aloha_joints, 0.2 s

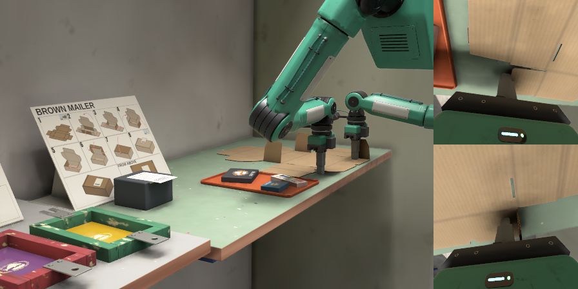R joints 5 19 -18 102 19 -100 4, 481 -266 15, 0 -1 -100, 28 -96 1, 0. L joints 28 21 -71 104 33 -92 87, 392 22 16, -1 0 -100, 28 -96 0, 0. Torso joints 795. Base. Camera -834 1398 418, 78 -60 -17, -61 -79 0
[0.481, 0.373, -1.242, 1.818, 0.575, -1.611, 1.525, 0.00, 0.090, 0.340, -0.309, 1.776, 0.331, -1.744, 0.073, 0.00, 0.795, 0.000, 0.000, 0.000]

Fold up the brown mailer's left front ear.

[0.496, 0.346, -1.235, 1.819, 0.583, -1.642, 1.533, 0.00, 0.090, 0.338, -0.312, 1.757, 0.332, -1.730, 0.066, 0.00, 0.794, 0.000, 0.000, 0.000]
